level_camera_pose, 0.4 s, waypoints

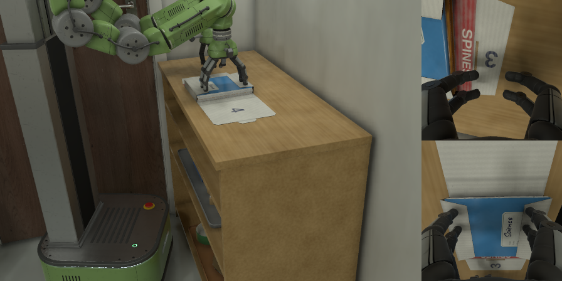R 19 506 1469, 0 100 1, -96 1 -29, 120, tips 19 -68 146, 18 68 147, -18 68 146, -18 -68 147. L -16 514 1669, 4 100 -8, -41 9 91, 40, tips 18 28 130, 18 -28 131, -18 -28 131, -18 28 131. Base. Camera 545, -2 44 90, 100 5 0
R505627617500600501404501471120t500500500i500500500m500500500r500500500 L496629667504600492459509591040t500500500i500500500m500500500r500500500 B500500500

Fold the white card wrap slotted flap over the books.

R504628617501600501404501471121r500502500 L496631667504600491459509591040
